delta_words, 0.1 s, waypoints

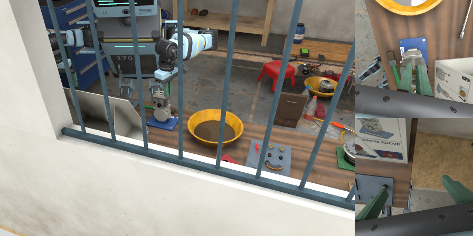R -552 679 1190, -1 100 1, -100 -1 0, 110. L -49 670 1088, 0 100 0, -63 0 -78, 9. Base. Camera 846, -1 60 80, 100 1 0

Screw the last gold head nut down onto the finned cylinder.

R right 0 tipnear 1 L left 2 up 1 near 2 cw 28 close 9 B500500500
